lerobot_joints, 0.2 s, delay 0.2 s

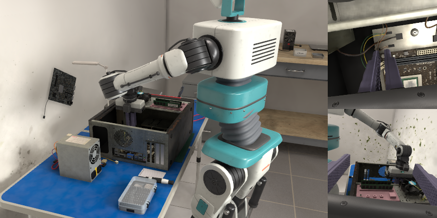R joints 88 53 -122 63 12 97 -120, 451 -224 353, -24 97 0, 97 24 0, 128. L joints 63 27 -86 80 -112 73 -12, 498 115 59, 4 -8 -100, -92 -40 -1, 9. Torso joints 393. Base. Camera -555 1032 739, 63 -68 -38, -73 -68 1
{"right_j1.pos": 88.1, "right_j2.pos": 53.3, "right_j3.pos": -122.2, "right_j4.pos": 62.6, "right_j5.pos": 11.8, "right_j6.pos": 97.3, "right_j7.pos": -120.4, "right_grip.pos": 100, "left_j1.pos": 62.9, "left_j2.pos": 26.8, "left_j3.pos": -86.1, "left_j4.pos": 80.2, "left_j5.pos": -112.1, "left_j6.pos": 72.9, "left_j7.pos": -11.6, "left_grip.pos": 7, "t1.pos": 392.5, "forward.pos": 0.0, "left.pos": 0.0, "turn_left.pos": 0.0}

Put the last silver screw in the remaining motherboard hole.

{"right_j1.pos": 88.1, "right_j2.pos": 53.3, "right_j3.pos": -122.2, "right_j4.pos": 62.6, "right_j5.pos": 11.8, "right_j6.pos": 97.3, "right_j7.pos": -120.4, "right_grip.pos": 100, "left_j1.pos": 70.3, "left_j2.pos": 29.2, "left_j3.pos": -81.3, "left_j4.pos": 91.4, "left_j5.pos": -107.6, "left_j6.pos": 85.1, "left_j7.pos": 6.6, "left_grip.pos": 7, "t1.pos": 392.5, "forward.pos": -0.1, "left.pos": 0.0, "turn_left.pos": 0.0}
